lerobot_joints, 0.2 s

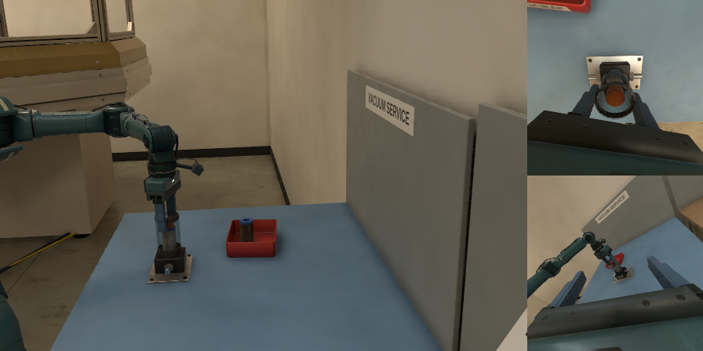R joints 11 17 -11 141 -124 62 11, 398 -41 283, 56 83 -8, 74 -54 -40, 110. L joints 87 55 -88 84 88 -89 -129, 515 343 128, 0 0 -100, 37 -93 0, 57. Torso joints 396. Base. Camera 1398 -576 596, -52 81 -27, 84 54 -3
{"right_j1.pos": 11.3, "right_j2.pos": 16.5, "right_j3.pos": -11.2, "right_j4.pos": 141.5, "right_j5.pos": -124.3, "right_j6.pos": 61.9, "right_j7.pos": 11.0, "right_grip.pos": 100, "left_j1.pos": 86.6, "left_j2.pos": 55.1, "left_j3.pos": -87.7, "left_j4.pos": 84.3, "left_j5.pos": 88.2, "left_j6.pos": -89.1, "left_j7.pos": -129.3, "left_grip.pos": 52, "t1.pos": 395.9, "forward.pos": 0.0, "left.pos": 0.0, "turn_left.pos": 0.0}

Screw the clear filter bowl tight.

{"right_j1.pos": 11.3, "right_j2.pos": 16.5, "right_j3.pos": -11.2, "right_j4.pos": 141.4, "right_j5.pos": -124.4, "right_j6.pos": 61.8, "right_j7.pos": 11.0, "right_grip.pos": 100, "left_j1.pos": 85.9, "left_j2.pos": 55.1, "left_j3.pos": -86.6, "left_j4.pos": 84.1, "left_j5.pos": 87.8, "left_j6.pos": -89.6, "left_j7.pos": -157.5, "left_grip.pos": 44, "t1.pos": 396.0, "forward.pos": 0.0, "left.pos": 0.0, "turn_left.pos": 0.0}
